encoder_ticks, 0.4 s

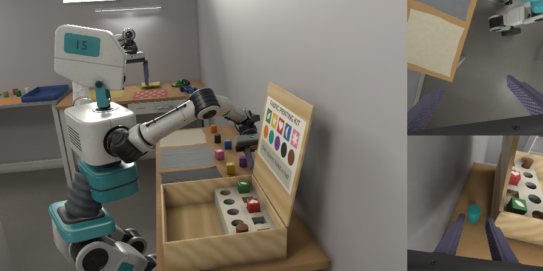R joints -53 145 32 85 -87 104 141, 450 -494 82, -29 -73 -61, -93 36 0, 43. L joints 167 49 -137 82 -49 115 -68, 363 380 308, -1 0 -100, -100 0 1, 128. Torso joints 198. Base. Camera -350 -1337 642, 52 79 -33, 82 -56 -5
1441,3703,2416,3011,1060,3229,3650,43,3950,2604,488,2980,1487,3361,1276,128,198,0,0,2048

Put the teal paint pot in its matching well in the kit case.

1438,3699,2410,3005,1057,3224,3648,43,3950,2604,488,2979,1488,3361,1276,128,198,0,0,2048
